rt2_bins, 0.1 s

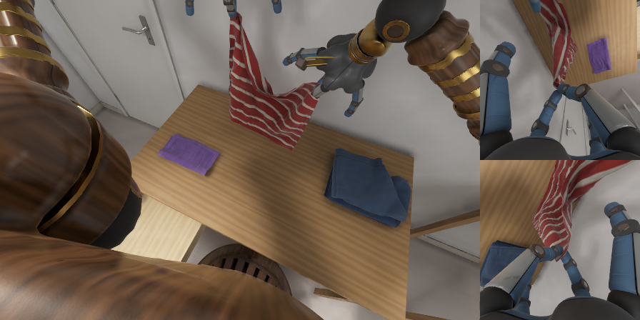R 627 37 1199, 38 28 -88, 91 -25 32, 0, tips 0 -4 176, 116 0 177, 0 10 180, -115 0 177. L 643 315 1340, 17 0 -98, -92 -36 -16, 0, tips 0 8 180, 116 0 177, -3 -10 180, -115 0 177. Base. Head 26 59. Camera 99 31 1595, 46 22 -86, 43 -90 0

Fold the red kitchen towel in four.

0 127 127 131 122 132 131 255 128 128 128 128 128 128 128 128 128 128 128 128 125 137 120 131 129 122 255 128 128 128 128 128 128 128 128 128 128 128 128 128 128 128 128 128
